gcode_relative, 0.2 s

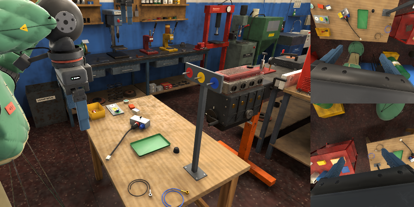R 465 -592 625, 0 1 -100, -20 98 1, 110. L 728 -42 788, 0 0 -100, 0 -100 0, 110. Camera 489 -1062 865, 32 84 -44, 94 -35 0

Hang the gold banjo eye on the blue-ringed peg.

T1 G91 G1 X-10.5 Y-13.6 Z-45.8 A-0.2 B0.1 C8.2 S110.0
T2 G91 G1 X0.0 Y-0.6 Z0.0
